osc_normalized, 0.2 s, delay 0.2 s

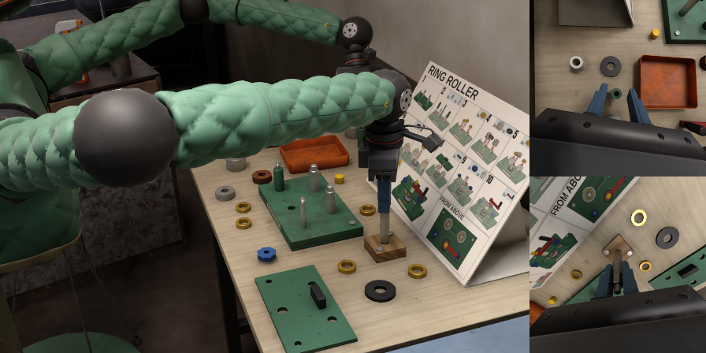R 723 -497 107, 1 0 -100, -53 -85 0, 15. L 888 -55 86, -16 -51 -85, -95 30 0, 36. Camera 255 -1399 700, 23 86 -46, 95 -30 -8

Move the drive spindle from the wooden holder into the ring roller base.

[-0.142, 0.244, 0.088, 0.000, 0.000, 0.000, 1.00, -0.003, 0.004, 0.003, 0.000, 0.000, 0.000, 0.35]
